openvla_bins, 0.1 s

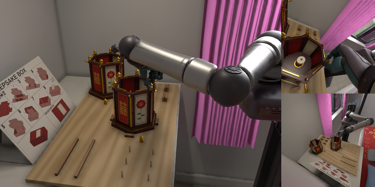R 38 -35 1046, 6 83 55, 63 -46 63, 0, tips 14 36 123, 16 57 125, 7 45 63, -10 43 56, -22 42 51. Base. Camera 696, 0 -88 -48

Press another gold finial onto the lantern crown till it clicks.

128 125 127 128 128 128 0 128 128 128 128 128 128 128 128 128 128 128 128 128 128 128 128 128 128
